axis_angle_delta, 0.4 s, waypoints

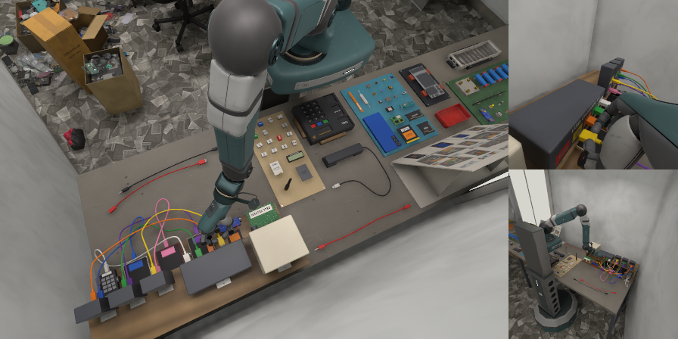R 406 -386 916, 51 0 -86, 10 -99 6, 4, tips 19 33 107, 18 59 109, 7 45 63. Base. Camera 520 -355 1690, -33 18 -93, 40 92 3

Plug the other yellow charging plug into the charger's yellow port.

position: 0.3 0.1 -0.2; rotation: 0.91 0.09 -0.40 1.6; gripper: 0.0; thumb: 0.2 2.3 -1.5; index: 0.5 -2.3 -1.7; middle: 0.0 0.0 0.0
base: 0.0 0.0 0.0
